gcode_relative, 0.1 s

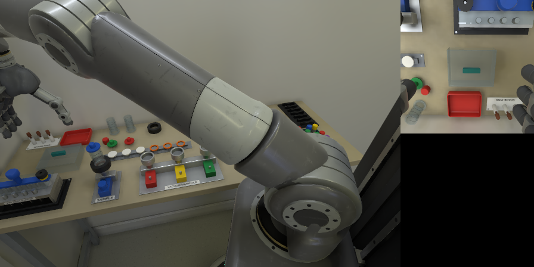R 769 -144 189, -1 0 -100, 92 40 -1, 135, tips 0 -80 176, 30 78 178, 0 78 178, -30 78 178. Base. Camera 155 247 554, 22 -75 -62, -97 -25 -4

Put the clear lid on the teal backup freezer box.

G91 G1 X5.6 Y-3.8 Z-20.2 A0.0 B0.0 C0.9 S134.4
